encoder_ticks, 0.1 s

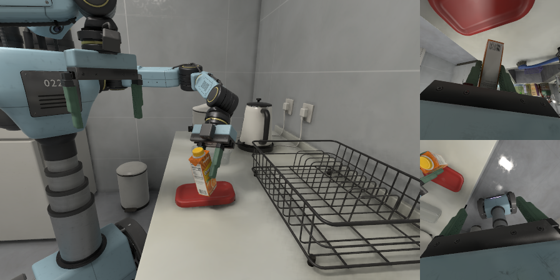R joints 107 8 -90 73 -75 97 -114, 477 1 258, 0 0 -100, 0 -100 0, 110. L joints 93 39 -104 73 126 -49 -62, 596 158 114, 22 -59 -77, 97 19 13, 36. Torso joints 227. Camera 887 -176 345, -60 73 -31, 77 64 2
3265,2141,1027,2876,1199,3157,747,110,3102,2488,863,2877,3476,1486,1341,36,227

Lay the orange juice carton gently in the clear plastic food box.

3265,2141,1027,2876,1199,3157,747,110,3150,2516,822,2939,3401,1453,1352,32,227
